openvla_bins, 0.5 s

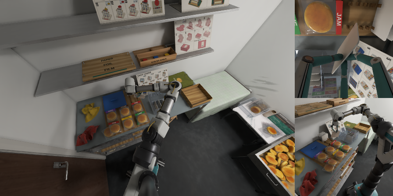R -87 -39 1096, 21 30 93, 9 -95 29, 0, tips 0 -8 199, 4 3 199, -5 4 199. Base. Head -68 56. Camera 1096, 0 -55 -84

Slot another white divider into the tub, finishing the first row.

178 126 72 103 150 186 2 128 128 128 129 127 128 128 127 128 128 128 128 128 128
